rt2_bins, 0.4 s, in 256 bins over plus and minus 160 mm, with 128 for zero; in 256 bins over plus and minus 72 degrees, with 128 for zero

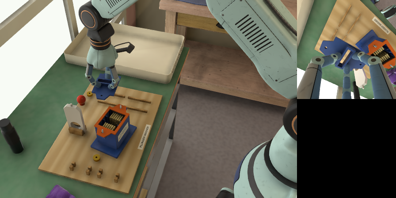R 553 46 150, 1 0 -100, -46 89 0, 31, tips 0 -23 147, 20 12 147, -20 12 147. Base. Camera 4 525 814, 42 -55 -72, -79 -62 1

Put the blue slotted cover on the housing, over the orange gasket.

0 75 174 141 128 128 111 225 128 128 128 128 128 128 128 128 128 128 128 128
